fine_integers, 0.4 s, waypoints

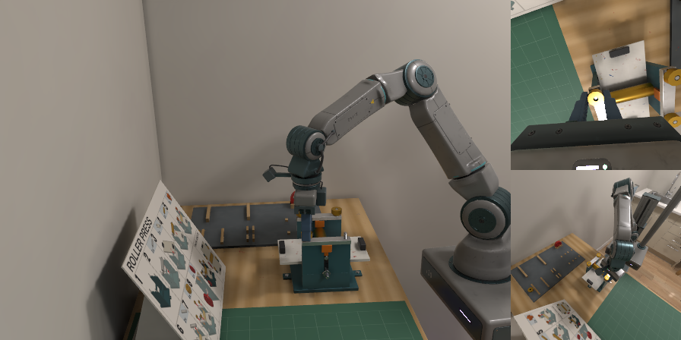R 538 31 162, 0 0 -100, -30 -95 0, 26. Base. Camera 790 1139 753, -11 -93 -35, -99 14 -4
53817,3129,16214,-31032,4805,-4,2628,0,0,0

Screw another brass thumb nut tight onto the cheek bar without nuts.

53784,3223,16111,-26947,16137,-10,1528,1,0,-3
